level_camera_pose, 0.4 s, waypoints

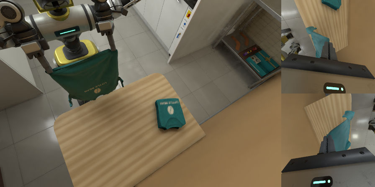R -312 513 317, 25 87 -43, -43 50 75, 3. L -66 511 460, 25 87 -43, 3 -45 -89, 3. Base. Camera 1768, 11 91 41, 99 -12 0
R422628329525587457457550575003 L483628365525587457503455411003 B500500500

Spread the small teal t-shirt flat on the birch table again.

R422634328525587457457550575005 L483634364525587457503455411000
